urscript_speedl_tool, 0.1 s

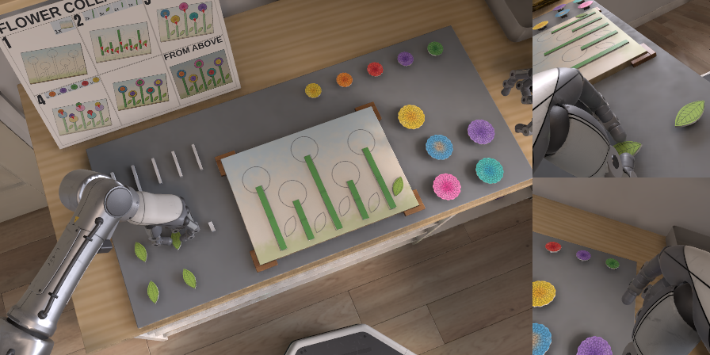R 469 929 445, -28 96 -5, -16 0 99, 40, tips 13 12 129, 16 89 130, 7 47 80, -11 44 72. L -182 1061 219, 7 96 -27, -97 0 -26, 6, tips 17 -34 123, 18 -64 125, 7 -47 80, -11 -43 71. Base. Camera 1089, 0 95 31, 100 0 0

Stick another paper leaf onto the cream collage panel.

speedl(in_tool([0.000, 0.000, 0.000, 0.00, 0.00, 0.00]), a=5) # right
rq_move(156) # right
set_thumb([0.000, 0.000, 0.000]) # right
set_index([0.000, 0.000, 0.000]) # right
set_middle([0.000, 0.000, 0.000]) # right
set_ring([0.000, 0.000, 0.000]) # right
speedl(in_tool([0.000, 0.000, 0.000, 0.00, 0.00, 0.00]), a=5) # left
rq_move(255) # left
set_thumb([-0.001, -0.010, -0.002]) # left
set_index([0.000, 0.000, 0.000]) # left
set_middle([0.000, 0.000, -0.016]) # left
set_ring([0.000, 0.000, -0.014]) # left
set_base([0.000, 0.000, 0.00])
